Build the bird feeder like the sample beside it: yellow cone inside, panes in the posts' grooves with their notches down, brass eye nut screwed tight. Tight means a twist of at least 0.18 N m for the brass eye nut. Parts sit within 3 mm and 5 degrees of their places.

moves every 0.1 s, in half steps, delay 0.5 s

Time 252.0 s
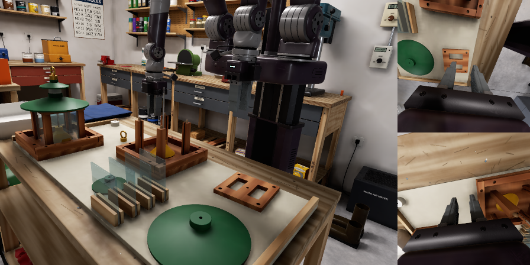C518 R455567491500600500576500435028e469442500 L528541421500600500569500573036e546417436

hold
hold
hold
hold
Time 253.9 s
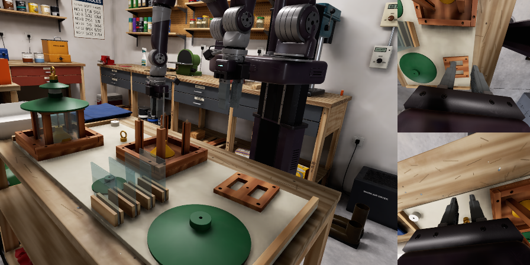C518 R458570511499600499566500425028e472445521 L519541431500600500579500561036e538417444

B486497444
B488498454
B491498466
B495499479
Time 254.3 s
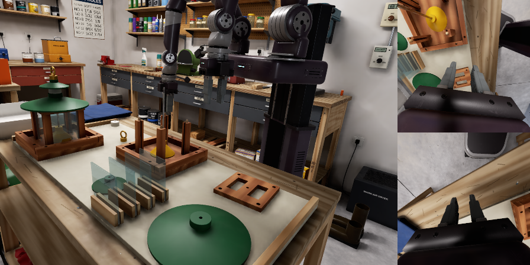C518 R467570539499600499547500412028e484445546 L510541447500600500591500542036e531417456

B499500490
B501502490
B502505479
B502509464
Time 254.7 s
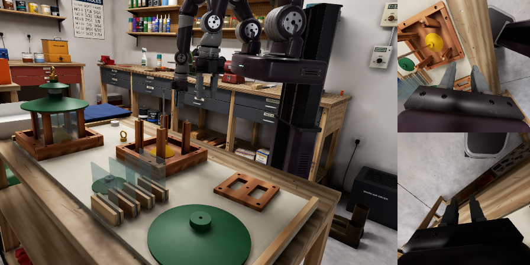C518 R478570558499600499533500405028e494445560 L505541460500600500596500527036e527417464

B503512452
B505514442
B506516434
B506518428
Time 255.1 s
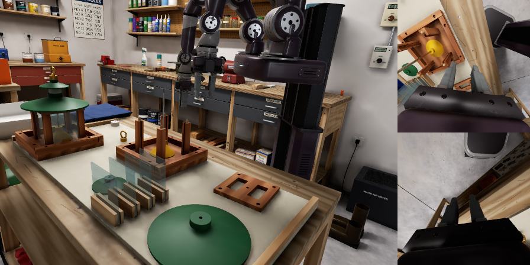C518 R480570562499600500528500404028e496445563 L503541463500600500597500523036e525417465

B505518427
B505517428
B506516432
B505515439
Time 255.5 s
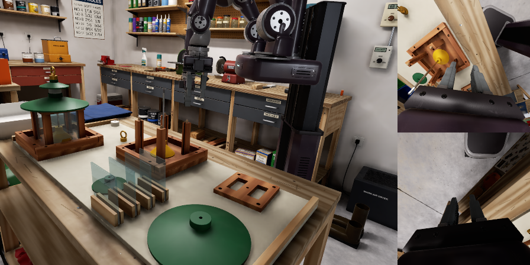C518 R487570570499600500513500401028e503445569 L494541469500600500600500508036e515417468

B504513448
B503510460
B502506473
B501503486
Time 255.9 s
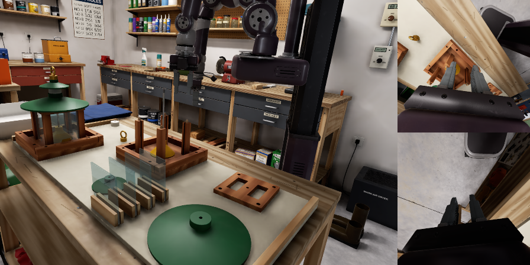C518 R498570580499600500491500400028e514445576 L483541480500600500599500486036e504417475

hold
hold
hold
hold
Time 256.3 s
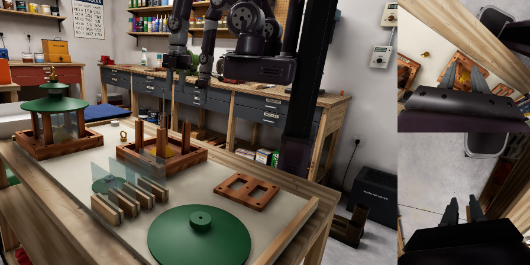C518 R507570585499600500477500403028e521445578 L477541488500600500596500471036e498417480

L499500487500498500500
L497502470499494499486
L487506444497488497500
L475508422497482497500
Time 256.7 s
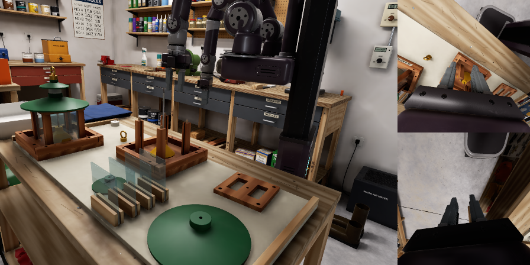C518 R508570586499600500475500403028e521445579 L477541490500600500595500470036e497417480

L460506403495470494500
L450504389492460494500
L444502386489454494500
L446502387488452492500
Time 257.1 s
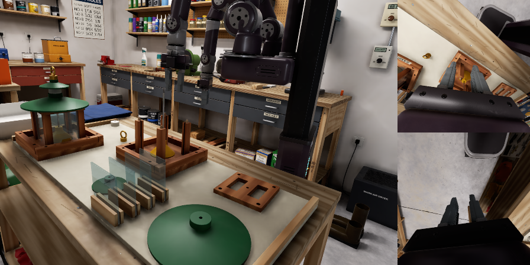C518 R508570586499600500475500403028e521445579 L476542485501600499596499473022e495418476

L458500389485450492500
L470500387483450494500
L484500379483448494500
L499500371480446493500
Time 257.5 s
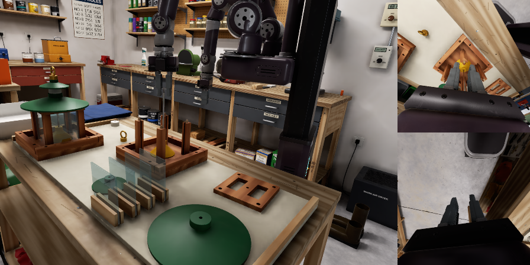C518 R508570586499600500475500403028e521445579 L467543464506600497600494497022e487421463

L514502368479450495500
L527504372480454496500
L534512383483462496500
L534524395485470498500
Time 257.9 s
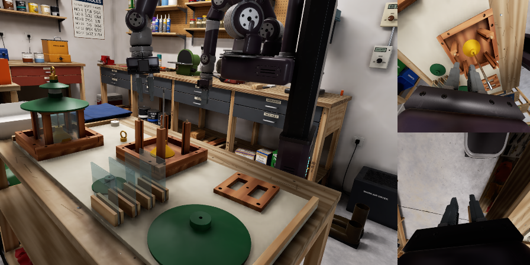C518 R508570586499600500475500403028e521445579 L458544440514599492593489535022e482426450

L532538419489482499500
L528546442492492500500
L521546464
L515542481
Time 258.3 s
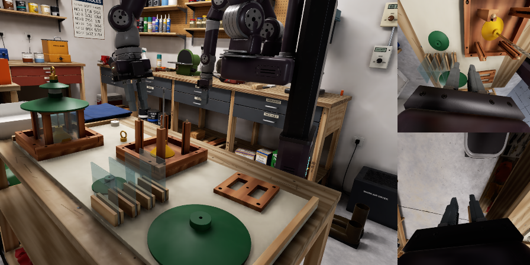C518 R508570586499600500475500403028e521445579 L461546412522597487574492567022e482432436

L510530493499500501500
L506516497
L506506500
hold
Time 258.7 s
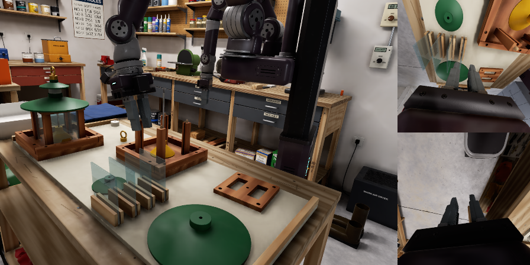C518 R508570586499600500475500403028e521445579 L467555397525595484565495575022e482441427

L503498500
hold
hold
L507508499
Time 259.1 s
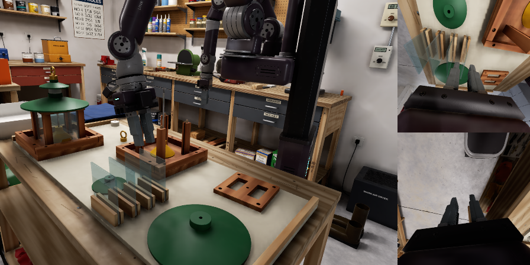C518 R508570586499600500475500403028e521445579 L469561395525596484565496576022e481444425

L510522496
L512530495
L512532495
L510526496
L506516497
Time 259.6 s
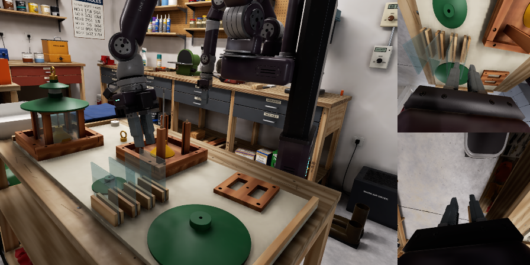C518 R508570586499600500475500403028e521445579 L469562395525595484565496576022e481445425

L506506500
hold
hold
L501498501499500501478
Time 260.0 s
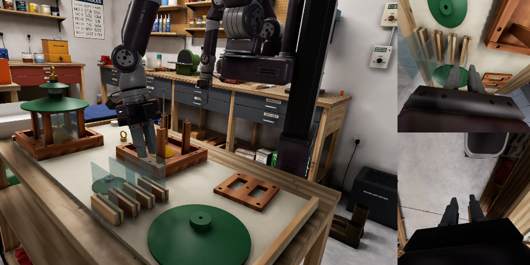C518 R508570586499600500475500403028e521445579 L471569393525595484565496576022e480451422

hold
hold
L503498500500500500500
hold
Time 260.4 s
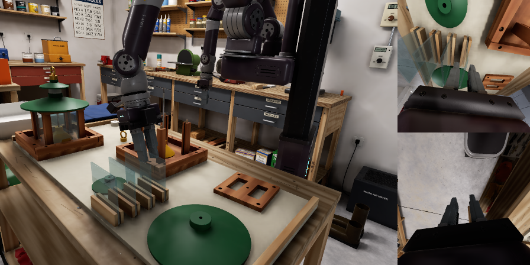C518 R508570586499600500475500403028e521445579 L472570393525596484565496576022e480452422

hold
L503484500
L503470500
L503456500
L501446504
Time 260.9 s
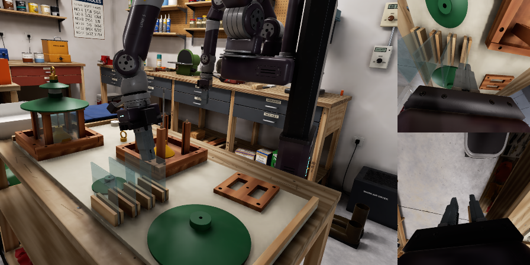C518 R508570586499600500475500403028e521445579 L471570394525596484565496576003e480452422

L498436521
L492428542
L487424572500500500500
L483426594499500501500
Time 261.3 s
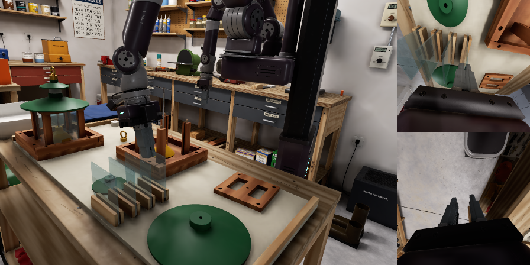C518 R508570586499600500475500403028e521445579 L471566393525596483565496576003e482447423

L480426605
L480430605500498500500
L483438597500498500500
L485446587
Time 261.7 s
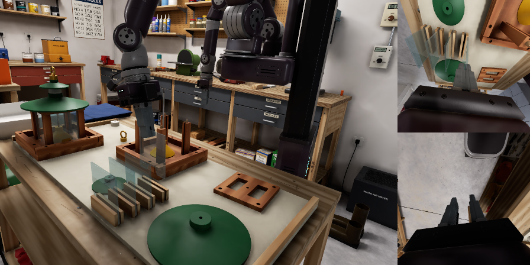C518 R508570586499600500475500403028e521445579 L470552399524596483566497575003e484434432

L487458574501500501500
L489474562
L492498545
L494516529
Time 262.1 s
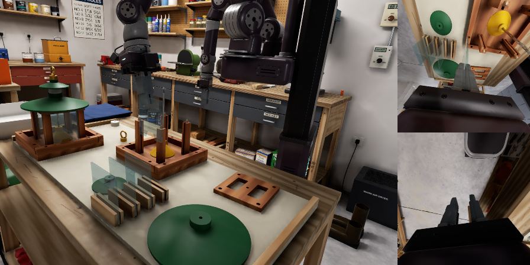C518 R508570586499600500475500403028e521445579 L465536421523595480566500576003e488422449

L497522514
L500518503
hold
hold
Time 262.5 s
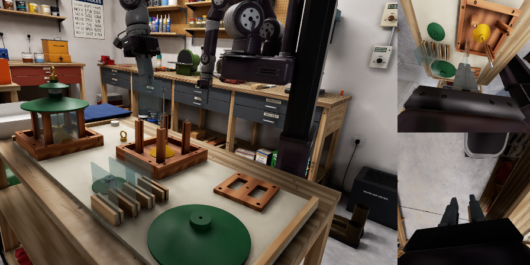C518 R508570586499600500475500403028e521445579 L462529436522595480566501575003e490419456

hold
hold
hold
hold
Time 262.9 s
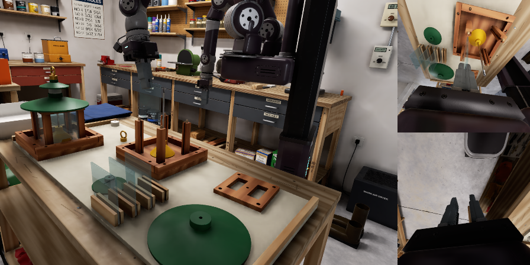C518 R508570586499600500475500403028e521445579 L461534439523595481566500576003e488421457

hold
L503502500
L503506500
L501508501
L501508501
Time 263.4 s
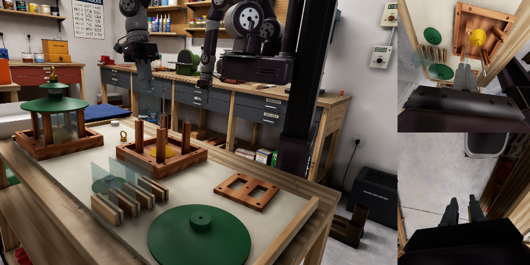C518 R508570586499600500475500403028e521445579 L461533439523595481566500575003e488421457

L503510500
L503510500
L503508500
L503506500
L503504500
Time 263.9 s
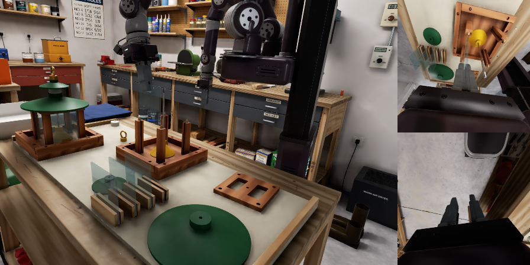C518 R508570586499600500475500403028e521445579 L461535439523595480566500575003e486422457

hold
hold
hold
L503510500e500514500
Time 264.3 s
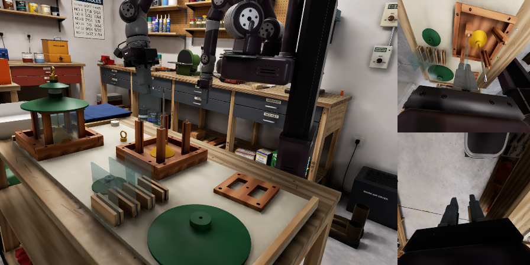C518 R508570586499600500475500403028e521445579 L461537439523595481566500575003e485424456

L503524500
L503538500
L500550500
L500558500
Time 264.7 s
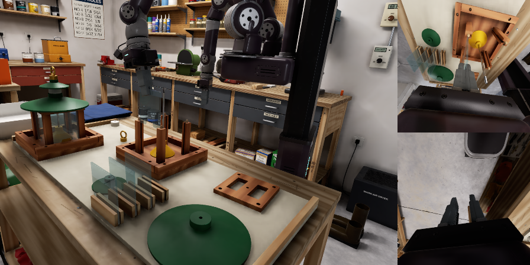C518 R508570586499600500475500403028e521445579 L461538439523595481566500575003e485424456

L503560500
L503560500
L503556500
L503544500
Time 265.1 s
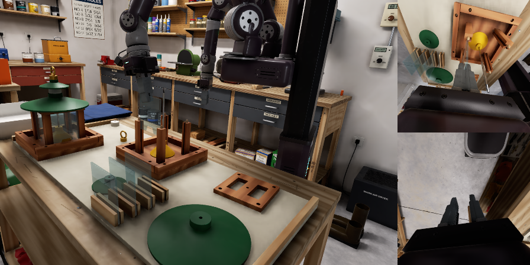C518 R508570586499600500475500403028e522445578 L461546439523595481565500576003e481430456

L503532500
L501520501
L501508501
L503502500
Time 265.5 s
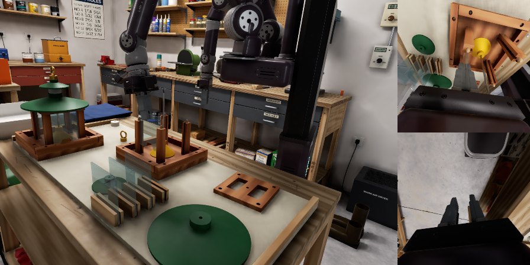C518 R508570586499600500475500403028e522445578 L461559439523595481565499576003e476438455

hold
hold
L503498500500500500512
hold
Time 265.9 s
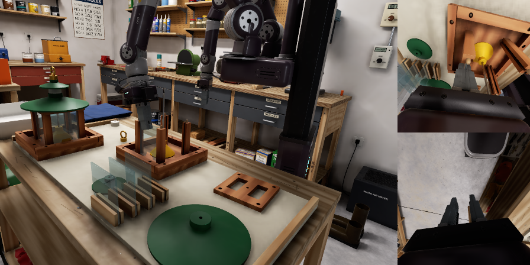C518 R508570586499600500475500403028e522445578 L461565439523595481566500576003e473445454

hold
hold
hold
hold
hold
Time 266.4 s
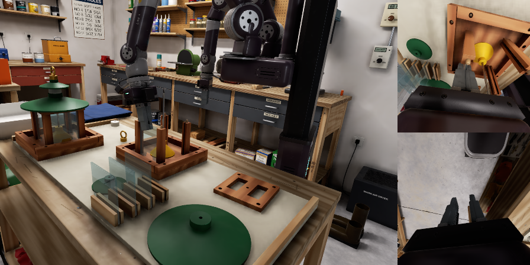C518 R508570586499600500475500403028e522445578 L461565439523595481566500576015e473445454

hold
L503486500
L503474500
L503460500
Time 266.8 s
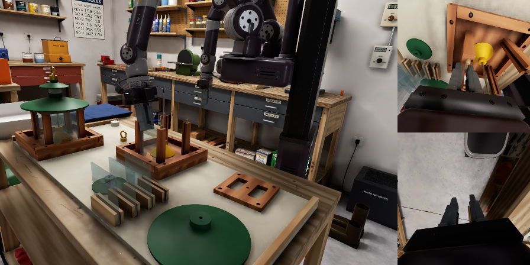C518 R508570586499600500475500403028e522445578 L461565439523595481566500576015e473445454

L502452496500500500507
L501454475
L502462449
L498474418501500499500
L499488395502500496500
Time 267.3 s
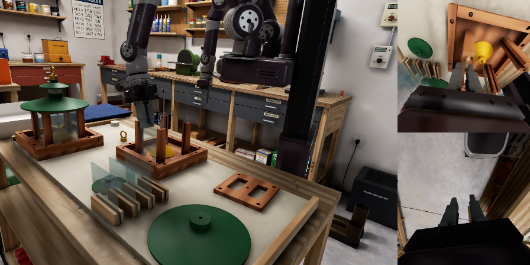C518 R508570586499600500475500403028e522445578 L461563439522596481566500575015e474443454

L498496382
L500498381500500497500
L501498388501500499500
L502502398
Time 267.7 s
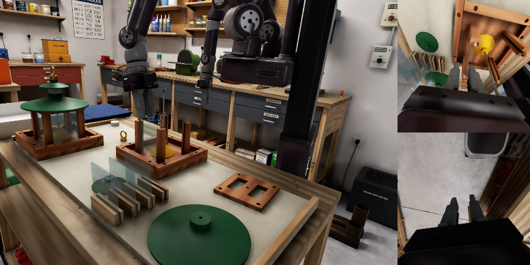C518 R508570586499600500475500403028e522445578 L461554433522596481566500575022e478436451

L502510414499500499500
L506520432
L509530457
L511534476
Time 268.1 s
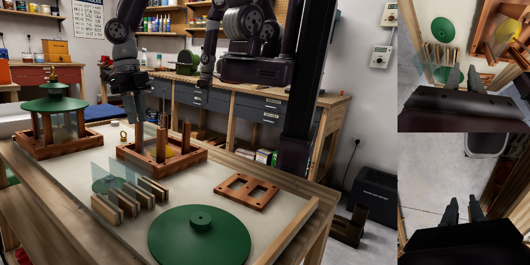C518 R508570586499600500475500403028e522445578 L460552406525595483565496576022e480439433

L508526490
L506514497
L506506500
hold
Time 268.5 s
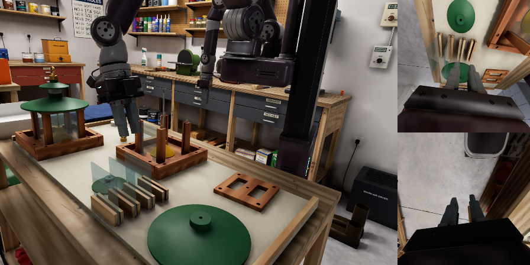C518 R508570586499600500475500403028e522445578 L461555390526595484565495576022e480444425

hold
hold
hold
L504510499
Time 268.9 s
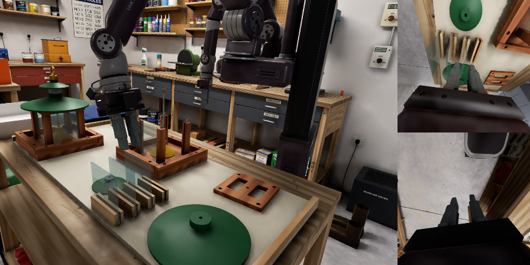C518 R508570586499600500475500403028e522445578 L462561387525595484565496576022e479449422

L510522496
L512530495
L512534495
L510526496
L509516498
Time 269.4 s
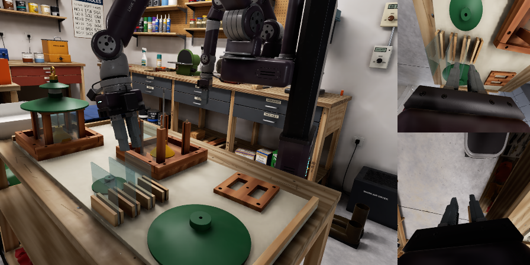C518 R508570586499600500475500403028e522445578 L462561387525595483565496576022e479449422

hold
L503500500
hold
L501498501500500500478
